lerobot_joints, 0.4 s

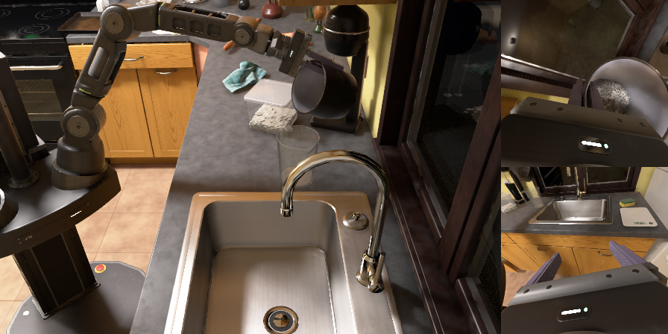R joints 67 7 32 107 46 70 56, 494 -289 1077, 46 76 -46, 88 -47 10, 110. L joints 50 8 13 79 -16 13 101, 582 703 1237, 76 54 -37, -17 -38 -91, 12. Torso joints 540. Camera 1251 -193 1758, -60 52 -60, 67 74 -4
{"right_j1.pos": 67.2, "right_j2.pos": 7.0, "right_j3.pos": 32.5, "right_j4.pos": 107.3, "right_j5.pos": 45.6, "right_j6.pos": 69.6, "right_j7.pos": 56.1, "right_grip.pos": 100, "left_j1.pos": 49.7, "left_j2.pos": 8.2, "left_j3.pos": 13.0, "left_j4.pos": 78.6, "left_j5.pos": -16.4, "left_j6.pos": 12.7, "left_j7.pos": 100.5, "left_grip.pos": 11, "t1.pos": 540.2}

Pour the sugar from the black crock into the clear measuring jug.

{"right_j1.pos": 67.2, "right_j2.pos": 7.0, "right_j3.pos": 32.5, "right_j4.pos": 107.3, "right_j5.pos": 45.6, "right_j6.pos": 69.7, "right_j7.pos": 56.0, "right_grip.pos": 100, "left_j1.pos": 72.7, "left_j2.pos": 12.4, "left_j3.pos": 39.1, "left_j4.pos": 85.6, "left_j5.pos": -12.5, "left_j6.pos": -4.2, "left_j7.pos": 77.6, "left_grip.pos": 0, "t1.pos": 540.5}
